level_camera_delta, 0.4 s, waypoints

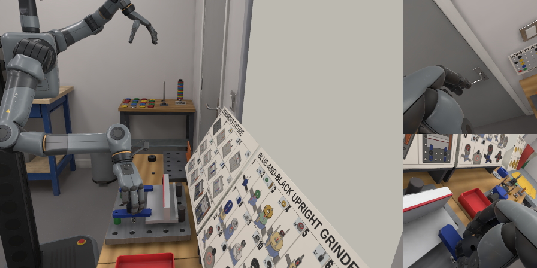R -185 502 759, 0 100 -3, 47 -2 -88, 29, tips 16 24 123, 25 68 125, 6 71 125, -13 40 59. L -280 28 1434, 0 100 0, -91 0 -42, 96, tips 17 13 122, 29 -106 123, 6 -107 125, -18 -107 121. Base. Camera 1412, 1 32 95, 100 -4 0

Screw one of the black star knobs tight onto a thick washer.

R499500499500543500485t503525492i499487496m500485495r500501498 L499500500 B500500500
